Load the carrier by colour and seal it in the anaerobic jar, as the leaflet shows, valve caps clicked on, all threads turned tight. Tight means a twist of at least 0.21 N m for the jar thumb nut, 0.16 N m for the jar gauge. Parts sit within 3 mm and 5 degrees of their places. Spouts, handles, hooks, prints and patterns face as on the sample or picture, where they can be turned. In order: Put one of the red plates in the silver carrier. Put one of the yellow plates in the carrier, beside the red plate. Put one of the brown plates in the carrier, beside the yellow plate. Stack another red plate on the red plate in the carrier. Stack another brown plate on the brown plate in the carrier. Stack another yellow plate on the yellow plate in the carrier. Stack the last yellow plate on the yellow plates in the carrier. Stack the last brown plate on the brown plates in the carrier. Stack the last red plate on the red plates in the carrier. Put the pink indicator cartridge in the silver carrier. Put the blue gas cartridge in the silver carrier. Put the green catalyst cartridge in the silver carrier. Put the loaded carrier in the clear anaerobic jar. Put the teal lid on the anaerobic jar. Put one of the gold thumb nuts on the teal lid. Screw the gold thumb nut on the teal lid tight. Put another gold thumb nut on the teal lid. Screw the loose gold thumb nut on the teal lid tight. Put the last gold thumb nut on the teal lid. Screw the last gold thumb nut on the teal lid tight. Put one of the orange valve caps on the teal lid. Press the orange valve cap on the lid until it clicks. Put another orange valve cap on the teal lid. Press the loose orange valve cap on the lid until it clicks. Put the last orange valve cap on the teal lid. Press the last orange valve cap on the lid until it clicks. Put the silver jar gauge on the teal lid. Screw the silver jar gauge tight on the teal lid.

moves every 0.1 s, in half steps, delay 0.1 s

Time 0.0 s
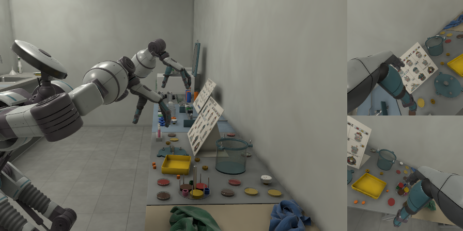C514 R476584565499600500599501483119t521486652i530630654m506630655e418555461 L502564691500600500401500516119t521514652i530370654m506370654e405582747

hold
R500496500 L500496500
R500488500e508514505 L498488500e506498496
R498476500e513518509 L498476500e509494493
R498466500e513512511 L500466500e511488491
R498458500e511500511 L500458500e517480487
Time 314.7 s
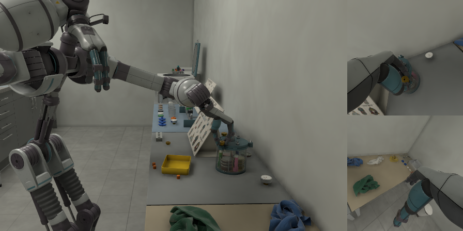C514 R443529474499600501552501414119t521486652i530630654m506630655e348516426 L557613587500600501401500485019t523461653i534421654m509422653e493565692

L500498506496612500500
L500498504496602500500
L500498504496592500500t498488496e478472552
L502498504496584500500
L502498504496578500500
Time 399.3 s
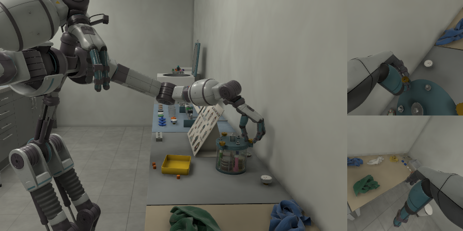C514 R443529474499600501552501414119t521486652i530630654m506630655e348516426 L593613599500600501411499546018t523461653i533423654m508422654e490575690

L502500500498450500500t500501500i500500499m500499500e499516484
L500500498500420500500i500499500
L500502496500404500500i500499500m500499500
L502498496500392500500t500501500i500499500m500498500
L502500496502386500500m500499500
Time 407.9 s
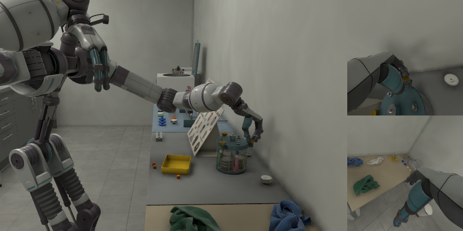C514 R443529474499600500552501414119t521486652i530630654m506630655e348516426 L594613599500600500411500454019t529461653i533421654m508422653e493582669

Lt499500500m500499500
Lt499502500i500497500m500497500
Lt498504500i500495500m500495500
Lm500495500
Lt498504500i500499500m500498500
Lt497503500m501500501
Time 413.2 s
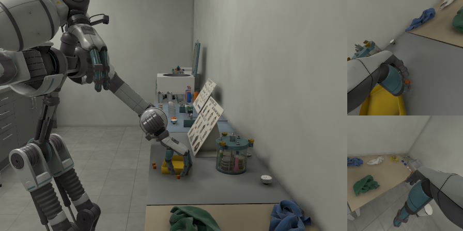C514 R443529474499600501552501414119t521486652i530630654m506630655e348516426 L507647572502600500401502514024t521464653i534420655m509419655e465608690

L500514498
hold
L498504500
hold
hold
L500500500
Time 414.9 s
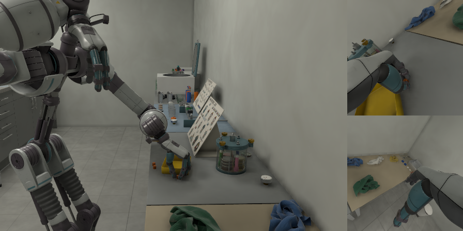C514 R443529474499600500552501414119t521486652i530630654m506630655e348516426 L507650572502600500401502514008t521459654i534432655m509429655e464609690

Lt501492498i499502499m500504498
Lt500493498i500503499m500505498
Lt500493498
hold
Li499503499
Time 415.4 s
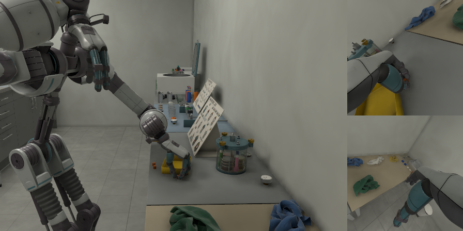C514 R443529474499600500552501414119t521486652i530630654m506630655e348516426 L507650572502600500401502514005t522456653i534432654m509429655e464609690

hold
L500498502
L502484502
L506468502e516486499
L523448506e526474502
L541434511
L562424517500502502500
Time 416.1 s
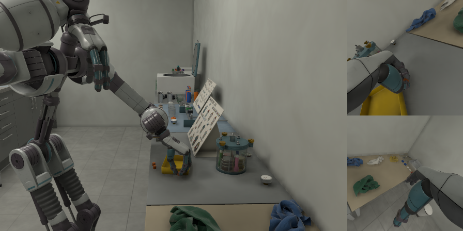C514 R443529474499600500552501414119t521486652i530630654m506630655e348516426 L510642573502600499401502514005t522456653i534432654m509429655e468605691

L574422520
L580420524502504500500e539450511
L580420522e539448509
L580420522500502500500e537450507
L578422522498502500500e533454505
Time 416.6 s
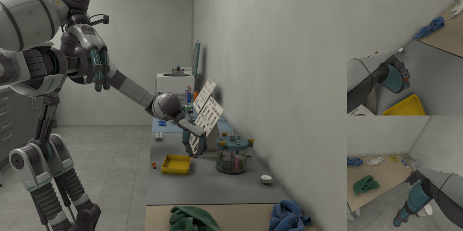C514 R443529474499600500552501414119t521486652i530630654m506630655e348516426 L529622578502600500401502517005t522456653i534432654m509429655e477593692

L582424523
L586428523500502498500
L592442525500504498500
L599458528
L605478530500502500500t499492498
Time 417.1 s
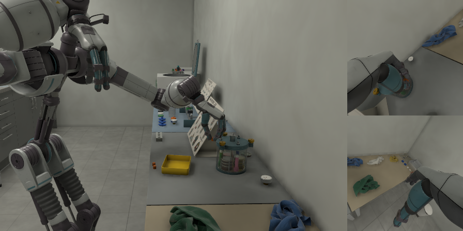C514 R443529474499600500552501414119t521486652i530630654m506630655e348516426 L551604584502600500402502519005t522456653i534432654m509429655e484583692

L607492529500504500500t499491497i499504499m500506498e518472495
L598508526t499490497e514478495
L584516523500502498500t500489496i499504498m499507497
L559522515
L539516511
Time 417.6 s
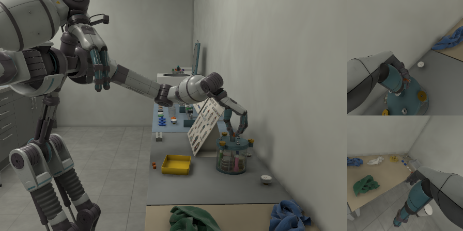C514 R443529474499600500552501414119t521486652i530630654m506630655e348516426 L576604591501600500402501522005t522456653i533432654m509429655e488578690

L518510505t500490497
Lt499494499i499503500m500505498
hold
Lt499493498
hold
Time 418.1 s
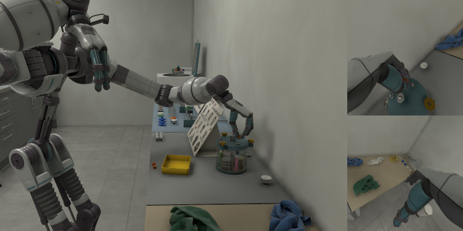C514 R443529474499600500552501414119t521486652i530630654m506630655e348516426 L579606592502600500402502522005t521457653i533432655m509429655e488579689

hold
hold
hold
L496504496
L494506495
L491506493500502500500
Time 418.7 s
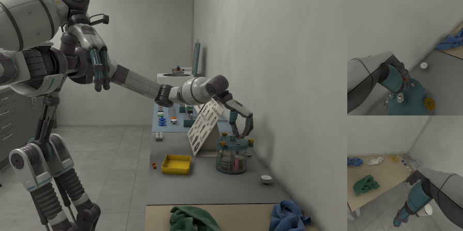C514 R443529474499600500552501414119t521486652i530630654m506630655e348516426 L579607592502600500402502522005t521456653i533432655m509429655e488579689

L492504495
L492506495
L494508495
L496508496
L498508498
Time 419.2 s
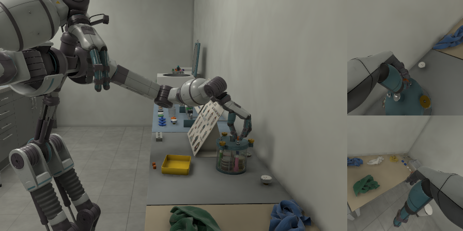C514 R443529474499600500552501414119t521486652i530630654m506630655e348516426 L577608590502600500403502522005t521456653i533432655m509429655e487580689

L498510498
L500512498
L500512500
L500512500
L500512500
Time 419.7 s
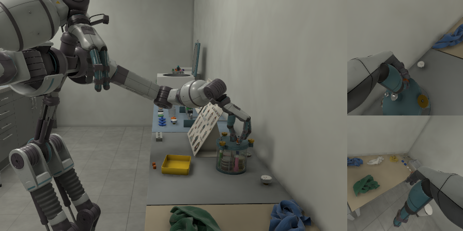C514 R443529474499600500552501414119t521486652i530630654m506630655e348516426 L577610590502600500403502522005t521456653i533432655m509429655e487581689

L500510500
Lt500491497i500503498m500506497
L502502500t500490497
L500500500t500489497i499504498
L500500500i499503499
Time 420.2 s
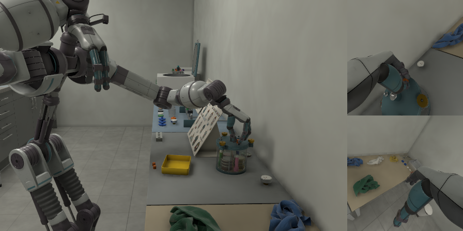C514 R443529474499600500552501414119t521486652i530630654m506630655e348516426 L577611590502600500403502522005t521456653i534433654m509430654e486582689

hold
hold
hold
Lt500490497
Lt500495499i500502500m500503499
Lt500501500i500499500m500500501
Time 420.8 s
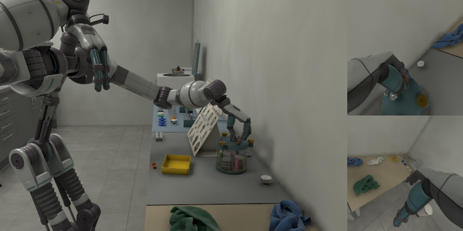C514 R443529474499600500552501414119t521486652i530630654m506630655e348516426 L577611590502600500403502522005t521456653i533432654m509429654e486582689

Lm500499500
L500502500
Lt500501500i500499500m500499499
Li500498500m500498500
Lt500505500i500493500m500493500
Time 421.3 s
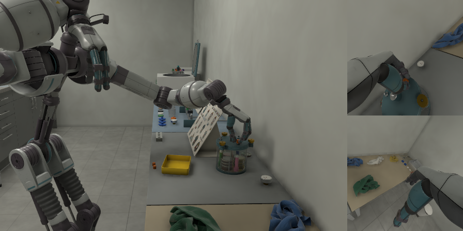C514 R443529474499600500552501414119t521486652i530630654m506630655e348516426 L577611590502600500403502522009t521458653i534431654m509428654e486582689

Lt500508500i500487500m500490500
Lt500506500i500489500m500493500
Lt500502500i500495500m500497500
hold
Lm500501500
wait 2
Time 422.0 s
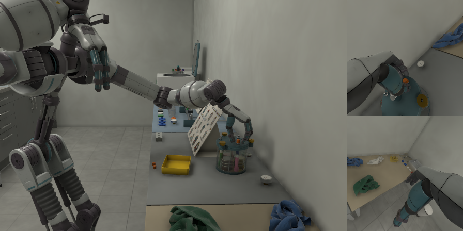C514 R443529474499600500552501414119t521486652i530630654m506630655e348516426 L577611590502600500403502522024t521464653i533420654m509420654e486582689

L500486500
L498474500
L488470495
L475482490
L471494488
L477506492
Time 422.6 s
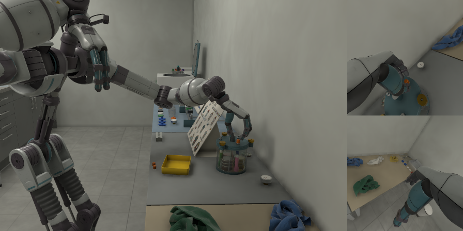C514 R443529474499600500552501414119t521486652i530630654m506630655e348516426 L573606589502600500403502522024t521464653i533420654m509420654e487581689

L488512495
L496514498
L500514498
L500520500
L500524500
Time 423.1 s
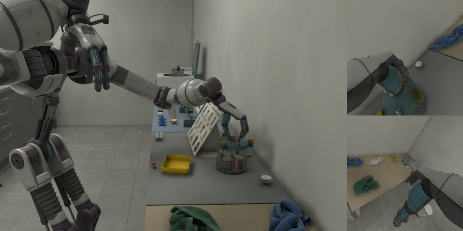C514 R443529474499600500552501414119t521486652i530630654m506630655e348516426 L571608588503600500403503522024t521464653i533420654m509421653e486582689

L500526500m500498502
L500526500m500497503
Lm500496504
hold
Lm501494505
hold
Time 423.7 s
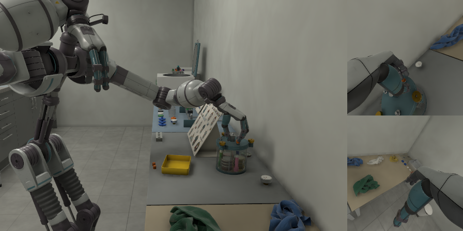C514 R443529474499600501552501414119t521486652i530630654m506630655e348516426 L571609588504600500403504523023t521464653i533420654m509423652e486582689

L498526502m501493506
L498530500m501492506
L498534500
L498536500m501491506
Lm501490507
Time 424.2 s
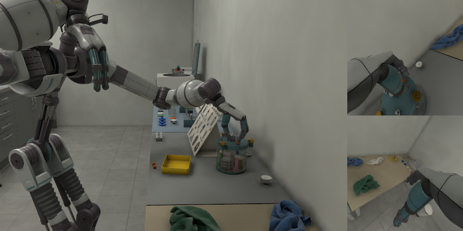C514 R442529474499600500552501414119t521486652i530630654m506630655e348516426 L571609588505600500403505522023t521464653i533420654m509422653e486583689

hold
Lm501489507
L500538502m501488507
hold
L500540500m501487507
L500542500m501486507
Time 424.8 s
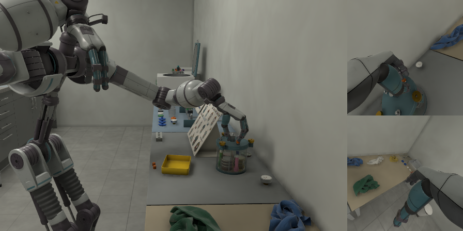C514 R442529474499600501552501414119t521486652i530630654m506630655e348516426 L571608588505600500403505522023t521464653i533420654m509422653e486583689

L500544502
L500546502m501485508
Lm501484508
hold
Lm501484508
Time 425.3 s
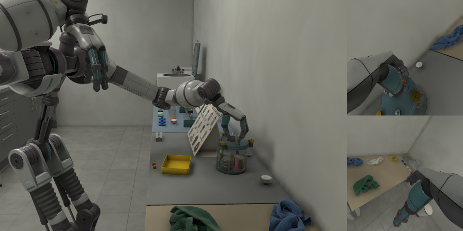C514 R442529474499600500552501414119t521486652i530630654m506630655e348516426 L571609588506600500403506522023t521464653i533420654m509422653e486583689

Lm502483508
L500542502
L500530502
L498512502m502482508
L492484503499496508500e506486503
L480460504498492506500m501484505
L449458510498484504500m500493501
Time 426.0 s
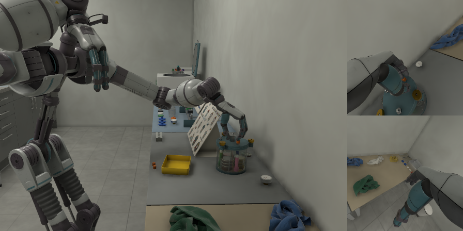C514 R443529474499600500552501414119t521486652i530630654m506630655e349516426 L570606588503600501402503521031t521464653i533420654m511407661e487581690

L413476519498476502500m499511495
L394508525500472502500m499515494
L393528523500470502500m499512495e470528525
L395548523500470502500e468532523
L399554522500472502500e465536519
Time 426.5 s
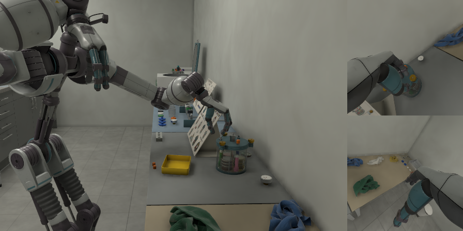C514 R443529474499600501552501414119t521486652i530630654m506630655e348516426 L550603592503600499400503501025t521464653i533420654m509418655e482585695

L397556520502472504500e463542511
L397554520502470504500e464542505
L395554521502470502500e462544503
L397554520500472502500e462546501
L411546515500476502500e480518506
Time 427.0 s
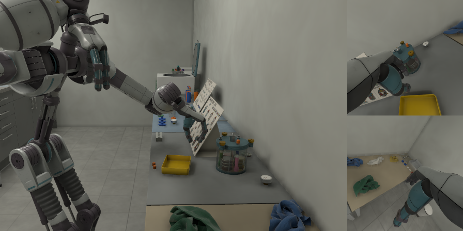C514 R443529474499600501552501414119t521486652i530630654m506630655e348516426 L521617599503600500404503473024t521464653i533420654m509419655e470597699

L425542512502478504500e524456520
L433536512502480502500e560400525
L433536515502480502500e570382518
L431538518500480504500e564392503
L427536516500480504500e561402487
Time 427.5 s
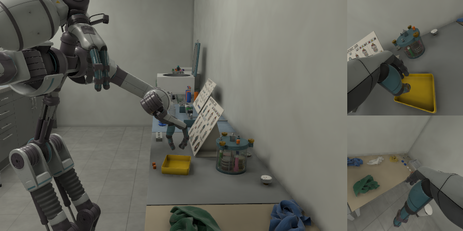C514 R443529474499600500552501414119t521486652i530630654m506630655e348515426 L502627602503600500410503456024t521464653i533420654m509419655e481577703

L415544519500476504500e562410467
L409548519500474504500e560424451
L415554521502476504500e544454448
L431554518502480504500e528486454
L453544512502486504500e513502467
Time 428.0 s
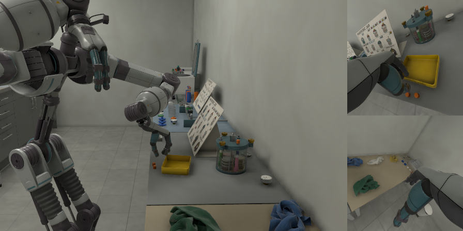C514 R443529474499600500552501414119t521486652i530630654m506630655e348516426 L481638607503600500421502439024t521464653i533420654m509419655e493563693

L470534506502492504500e506510479
L488516503500496502500e501506490
L496508500e500504496
hold
hold
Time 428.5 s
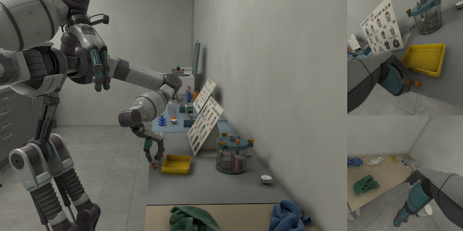C514 R443529474499600500552501414119t521486652i530630654m506630655e348516426 L476644608501600501425502434024t521464653i533420654m509419655e494564691

hold
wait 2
L498516500
L498528500
L498532500
L498524500
